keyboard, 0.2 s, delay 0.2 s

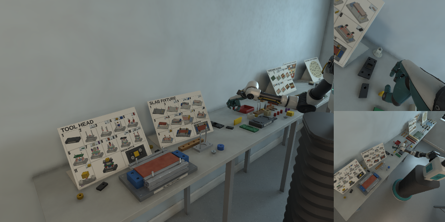R 446 543 1427, -11 99 2, -55 -8 83, 15, tips 17 26 107, 17 68 107, 6 44 74, -10 40 66, -22 39 59. Base. Camera 664, -1 35 94, 100 4 0

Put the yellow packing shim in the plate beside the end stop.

> d16 f21 w11 i1 q2 l1
